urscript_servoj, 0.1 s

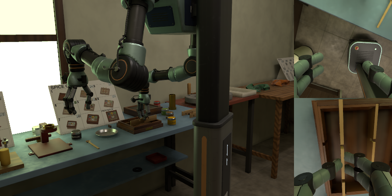R joints -8 -4 91 -6 -80 19, 380 -215 67, 5 -2 -100, 94 -33 6, 0, tips 0 -8 144, 12 7 146, -12 7 146. L joints -13 23 126 24 -110 104, 332 300 244, 0 0 -100, 0 -100 0, 65, tips 0 42 146, 12 -41 147, -12 -41 147. Torso joints 922. Base. Camera -463 1010 486, 54 -82 -20, -84 -55 -3
servoj([-0.1339, -0.0784, 1.5802, -0.0984, -1.3919, 0.3361]) # right
rq_move(255) # right
set_thumb([0.000, -0.008, 0.144]) # right
set_index([0.012, 0.007, 0.146]) # right
set_middle([-0.012, 0.007, 0.146]) # right
servoj([-0.2317, 0.4006, 2.1990, 0.4148, -1.9196, 1.8174]) # left
rq_move(123) # left
set_thumb([0.000, 0.042, 0.146]) # left
set_index([0.012, -0.041, 0.147]) # left
set_middle([-0.012, -0.041, 0.147]) # left
set_torso([0.922])
set_base([0.000, 0.000, 0.0000])

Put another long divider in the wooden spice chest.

servoj([-0.1261, -0.0744, 1.5737, -0.0937, -1.3933, 0.3349]) # right
set_thumb([0.000, 0.021, 0.124]) # right
set_index([0.012, -0.017, 0.132]) # right
set_middle([-0.012, -0.017, 0.132]) # right
rq_move(121) # left
set_base([0.000, 0.000, 0.0004])
